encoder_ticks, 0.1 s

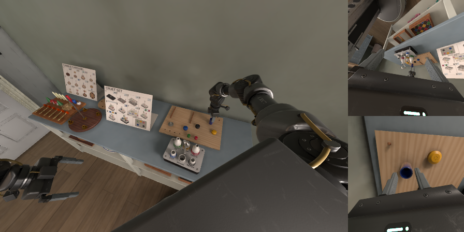R joints 72 45 -120 48 -52 13 41, 516 -577 83, -4 -8 -100, -87 49 0, 46. L joints 102 63 -119 126 -43 14 55, 389 249 319, -7 -57 -82, 99 -13 0, 110. Torso joints 894. Base. Camera 120 -35 816, 58 -29 -76, -45 -89 0
2868,2555,680,2593,1462,2193,2520,46,3203,2766,694,3483,1556,2210,2675,110,894,0,0,2048

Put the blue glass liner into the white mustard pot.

2858,2548,680,2578,1468,2198,2517,46,3203,2766,694,3483,1556,2210,2675,110,894,0,0,2048
